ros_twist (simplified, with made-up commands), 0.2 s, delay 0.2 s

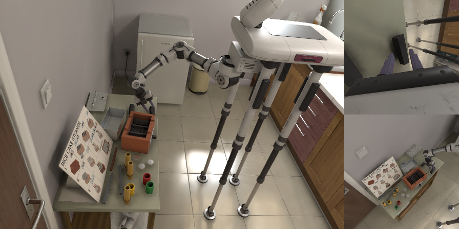R 649 -118 45, -50 -4 -87, -86 -8 50, 39. Base. Camera 712 1255 1113, -12 -77 -62, -99 6 12

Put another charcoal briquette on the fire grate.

twist: {linear: {x: -0.014, y: 0.000, z: -0.024}, angular: {x: 0.00, y: 0.02, z: 0.00}}
gripper: {position: 0.027}
cmd_vel: {linear: {x: 0.000, y: 0.000}, angular: {z: 0.00}}
